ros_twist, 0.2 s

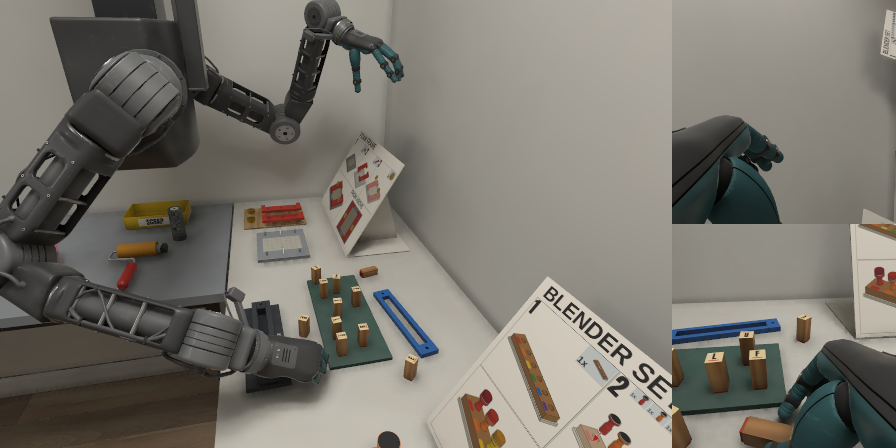R 278 -411 20, 23 50 -83, 93 -36 4, 13, tips 15 28 125, 15 67 126, 6 44 74, -10 40 66. L 529 55 458, 33 -10 -94, -60 74 -29, 96, tips 15 12 123, 21 -106 124, 4 -106 125, -13 -107 122. Base. Camera 219 -927 562, 19 88 -44, 98 -21 1

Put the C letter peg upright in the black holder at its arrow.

right_twist: {linear: {x: 0.001, y: -0.001, z: -0.024}, angular: {x: 0.00, y: 0.00, z: 0.00}}
right_gripper: {position: 0.006}
right_thumb: {thumb_x: 0.000, thumb_y: 0.016, thumb_z: 0.000}
right_index: {index_x: 0.000, index_y: -0.016, index_z: 0.000}
right_middle: {middle_x: 0.000, middle_y: 0.000, middle_z: 0.000}
right_ring: {ring_x: 0.000, ring_y: 0.000, ring_z: 0.000}
left_twist: {linear: {x: 0.000, y: 0.000, z: 0.000}, angular: {x: 0.00, y: 0.00, z: 0.00}}
left_gripper: {position: 0.096}
left_thumb: {thumb_x: 0.000, thumb_y: 0.000, thumb_z: 0.000}
left_index: {index_x: 0.000, index_y: 0.000, index_z: 0.000}
left_middle: {middle_x: 0.000, middle_y: 0.000, middle_z: 0.000}
left_ring: {ring_x: 0.000, ring_y: 0.000, ring_z: 0.000}
cmd_vel: {linear: {x: 0.000, y: 0.000}, angular: {z: 0.00}}
